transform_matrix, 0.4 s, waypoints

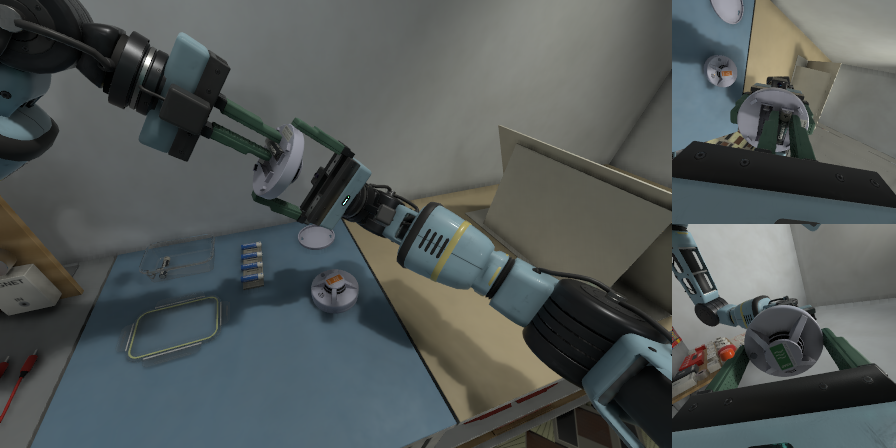R 543 74 318, -32 73 61, 25 -55 79, 99. L 549 91 344, 32 -73 -60, 21 -56 80, 16. Base. Camera 212 0 472, 79 0 -61, 0 -100 0
right matrix: -0.913 0.253 -0.319 0.543 -0.408 -0.553 0.727 0.074 0.008 0.794 0.608 0.318; gripper: 0.099
left matrix: 0.923 0.210 0.324 0.549 0.385 -0.563 -0.732 0.091 0.029 0.800 -0.600 0.344; gripper: 0.016
base: 0.000 0.000 0.000

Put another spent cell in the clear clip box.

right matrix: -0.913 0.254 -0.320 0.543 -0.409 -0.553 0.726 0.075 0.007 0.794 0.608 0.318; gripper: 0.089
left matrix: 0.923 0.209 0.323 0.549 0.384 -0.556 -0.737 0.093 0.025 0.804 -0.594 0.346; gripper: 0.000
